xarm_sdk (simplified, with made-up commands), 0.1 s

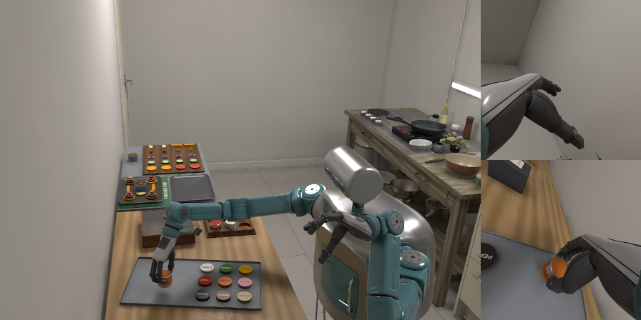R 669 -284 73, 0 0 -100, 82 57 0, 43, tips 15 17 124, 24 75 125, 6 75 125. L 456 260 468, 88 9 -46, -45 -8 -89, 96, tips 15 12 123, 21 -106 124, 4 -106 125. Base. Camera 1036 1012 1059, -41 -83 -38, -90 44 3
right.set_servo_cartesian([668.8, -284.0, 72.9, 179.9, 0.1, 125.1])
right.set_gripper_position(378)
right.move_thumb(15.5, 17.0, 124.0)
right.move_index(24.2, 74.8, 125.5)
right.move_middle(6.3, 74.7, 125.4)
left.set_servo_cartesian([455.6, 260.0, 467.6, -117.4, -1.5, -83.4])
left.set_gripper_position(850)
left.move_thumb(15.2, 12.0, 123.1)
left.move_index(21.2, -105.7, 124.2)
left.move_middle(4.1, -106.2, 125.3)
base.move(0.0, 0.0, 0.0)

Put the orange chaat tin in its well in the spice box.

right.set_servo_cartesian([628.7, -308.0, 94.7, 180.0, 0.0, 125.6])
right.set_gripper_position(246)
right.move_thumb(17.0, 36.3, 120.2)
right.move_index(23.0, 65.0, 123.9)
right.move_middle(6.2, 64.9, 123.0)
left.set_servo_cartesian([455.1, 259.6, 467.9, -117.4, -1.5, -83.4])
base.move(0.1, 0.0, 0.0)
